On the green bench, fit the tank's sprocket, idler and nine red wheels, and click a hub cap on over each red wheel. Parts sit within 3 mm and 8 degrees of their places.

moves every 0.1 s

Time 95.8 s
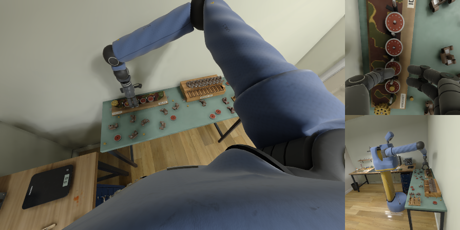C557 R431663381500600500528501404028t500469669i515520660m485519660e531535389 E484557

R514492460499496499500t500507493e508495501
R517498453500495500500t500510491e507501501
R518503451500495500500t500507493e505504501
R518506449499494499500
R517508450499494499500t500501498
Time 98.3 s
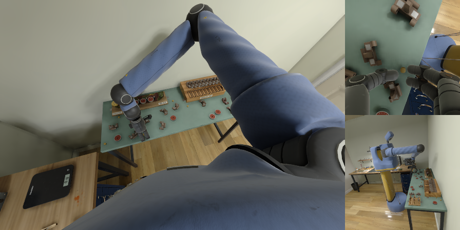C557 R451676328500600500547500412017t500480659i515519660m485519660e528546389 E484557

R499504499
R499508499
R499510499
R499509500
R499508500
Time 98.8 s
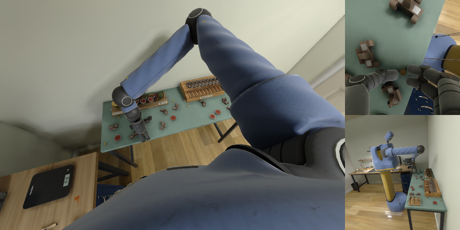C557 R451679328500600500547500412017t500480659i515519660m485519660e528550389 E484557

R499506499t500504500i500495500m500496500
R500504499t500505500m500495500
R500502499i500495500m500495500
Rt500503500i500495500m500495500
Rt500503500i500495500m500495500
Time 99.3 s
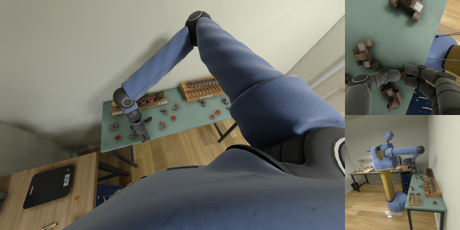C557 R451682328500600500547500412007t500484658i515514660m485513660e527551389 E484557

Rt500503500i500495500m500495500
Rt500503500i500496500m500496500
Rt500499500i500501500m500501500
Rt500501499i500500499m500500499
R500500498
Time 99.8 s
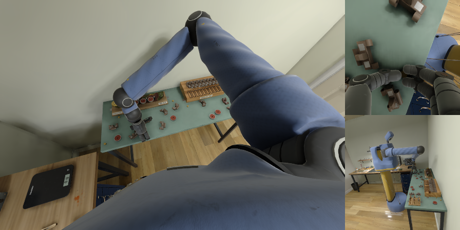C557 R451682329500600500547500412002t500486658i515510659m485510659e527551389 E484557

R500493499i500499500m500499500
R499485502
R498479514500501500500
R496477527500503500500e518479503
R494477539500504500500e519478502
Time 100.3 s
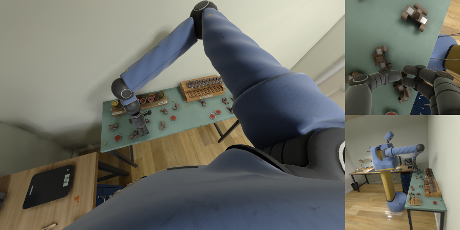C557 R450674335499600500545500411002t500486658i515510660m485510659e532544390 E484557

R493479545500504499500e522481503
R493481548500505500500e522485502
R493483549500505500500e518487501
R493483549501505500500e515488501
R493486548501505500500e510490500
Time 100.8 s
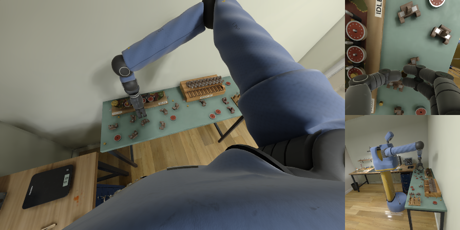C557 R447663363500600499536499407002t500486658i515510660m485510659e541535390 E484557

R493487550501506500500
R493489550501505500500
R494491546501504500500
R494494543501504500500
R495499533
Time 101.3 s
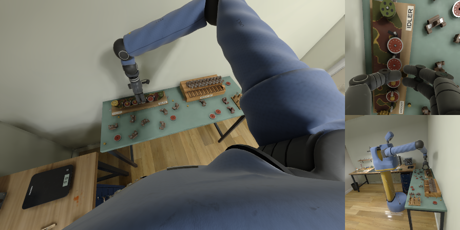C557 R443659388500600499528499404002t500486658i515510660m485510659e543532390 E484557

R496502524501501500500
R498504513501501500500
R499504504e498502500
R499503500
hold
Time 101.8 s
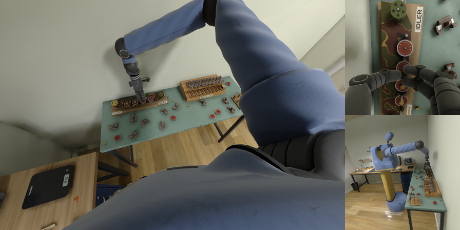C557 R443661394500600500527500404002t500486658i515510660m485510659e542532390 E484557

hold
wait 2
R499501498
R499503498
R499506498
R500509499
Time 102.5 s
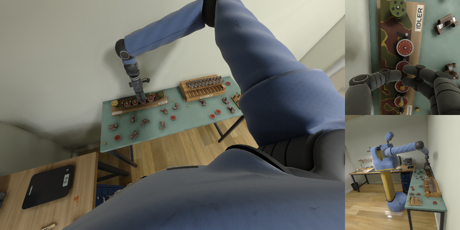C557 R443663394500600500527500404002t500486658i515510660m485510659e542534390 E484557

R500511499
R500510499
R499507498
R499505498
R500504499
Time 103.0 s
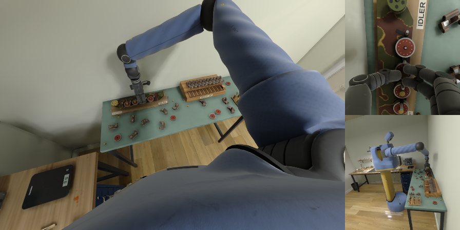C557 R442668393500600500527500404002t500486658i515510660m485510659e541537390 E484557

R500503499
R500501499
hold
hold
hold
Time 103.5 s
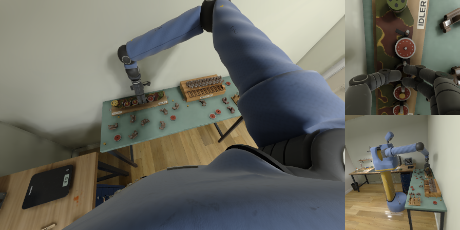C557 R443669394500600500527500404002t500486658i515510660m485510659e541538391 E484557

Rm500500501
R499498499t500498500i500502500m500503500
Rt500496500i500505500m500506500
R500497499t500496500i500506500m500507500
R500495499t500497501
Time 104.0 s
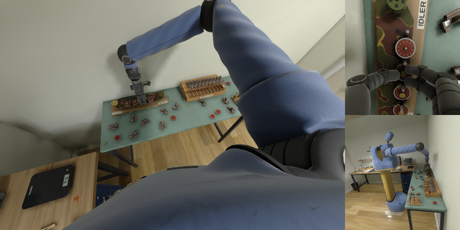C557 R443668394500600500527500404011t500483658i515515660m485516660e541538390 E484557

R500492498
R500491496
R501492493
R502495490
R502498488
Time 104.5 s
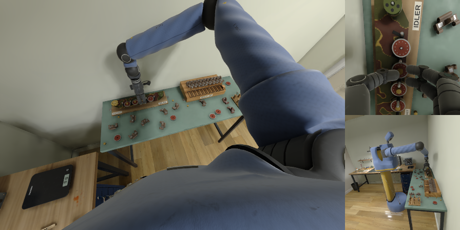C557 R444665391500600500527500404013t500482659i515517660m485517660e543536391 E484557

R501501491
R500505495
R499510498
R499515498e495508500
R500520497e497513501
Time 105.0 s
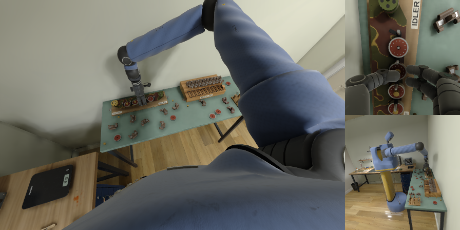C557 R443668390499600501527501404012t500483655i515517660m485517660e542537391 E484557

R501523496t500498504e498519501
R501523495t500497507e498516501
Rt500496510e496514500
Rt500496512i500501501m500500501
Rt500495513
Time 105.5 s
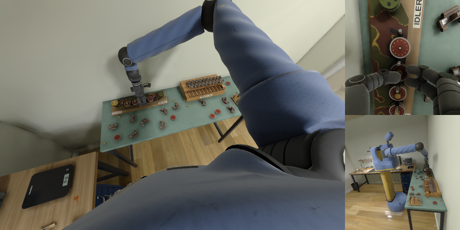C557 R443669392499600502527502404009t500485649i515517659m485517659e541538392 E484557

R502517492t500490513i500505501m500504501
R502503492t500488514i500506501m500505501
R502488492t500488513i500502500m500502500
R507482495498499499500t500495509
R515480498t500496506i500498500
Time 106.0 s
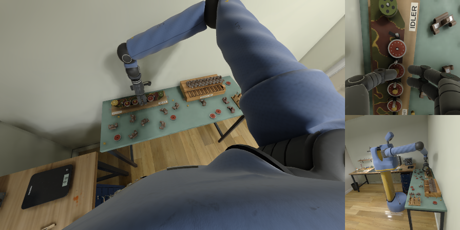C557 R446664389500600500528501404022t500476662i515520660m485520660e544535390 E484557

R530483498499497500500t500502499m500499500
R543488498499495500500t500503496e540489500
R552495499500494499500
R552498499500493500500
R553501498499492500500
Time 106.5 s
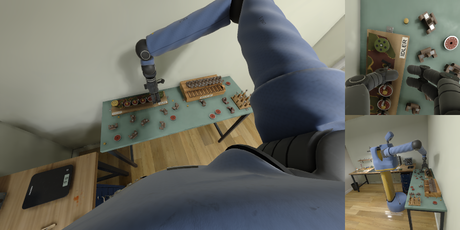C557 R470661389499600500538501407018t500479659i515519660m485519660e566530390 E484557

R553500498499492499500e549496493
R554502498500491499500e548495491
R553503498500491499500
R553505498500491499500
R553507499500491499500
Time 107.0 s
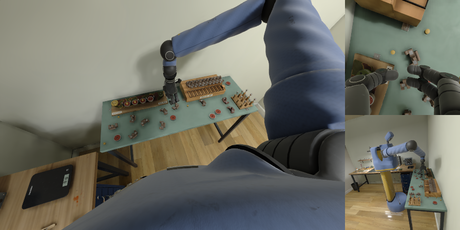C557 R496662388500600500551500414018t500479659i515519660m485519660e593529385 E484557

R553508499500492499500e550504484
R551509498499493500500e548504482
R548512498499494500500e544506482
R543514499500495499500
R534516498500496499500
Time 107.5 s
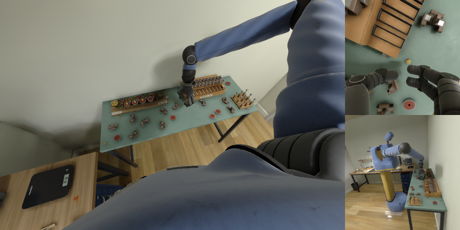C557 R524670388500600500562500422018t500479659i515519660m485519660e617531375 E484557

R521514498500497499500
R510511499
R503507499
R500503499
hold
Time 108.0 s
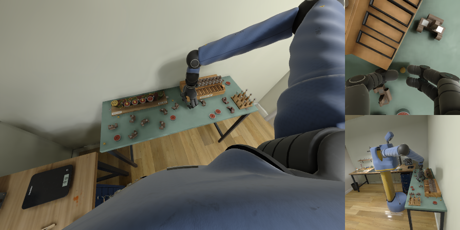C557 R529674388500600499564499423018t500479659i515519660m485519660e621535373 E484557

hold
hold
hold
hold
R498498499
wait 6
R499504500
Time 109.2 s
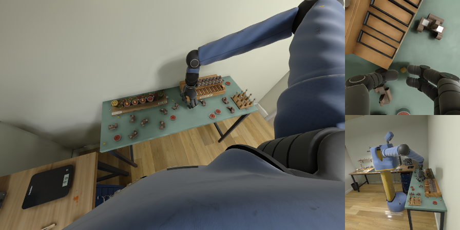C557 R529674388500600499564499423018t500479659i515519660m485519660e621534374 E484557

R499509500e503514500
R500510499e505519499
R500509498e507517498
R500507499e503513499
R500506499t500504500i500496500m500496500
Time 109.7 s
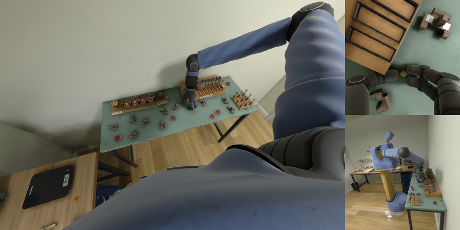C557 R529680388500600499564499423018t500479659i515519660m485519660e622542374 E484557

R499503499i500495500m500495500
Rt500504500i500495500m500495500
Rt500503500i500495500m500495500
R500501499t500503500i500495500m500495500
Rt500503500i500495500m500495500
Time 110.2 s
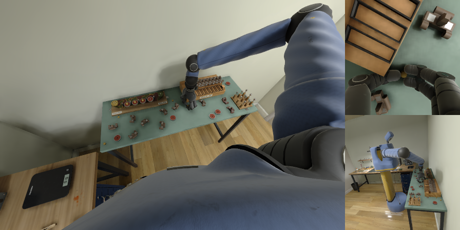C557 R529681388500600500564500423005t500485658i515512660m485512660e622543374 E484557

Rt500503500i500495500m500495500
Rt500499500i500501500m500501500
Rt500500499i500500499m500500499
R499500499
R499492499t500501500i500499500m500499500
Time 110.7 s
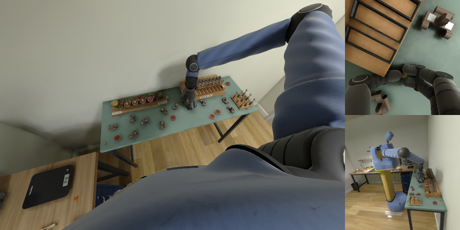C557 R529681388500600499564499423002t500486657i515510659m485510659e621543374 E484557

R495483499
R482475501501503500500
R467472503500505500500
R456474504500507500500e465487516
R448477506500508500500e458488518
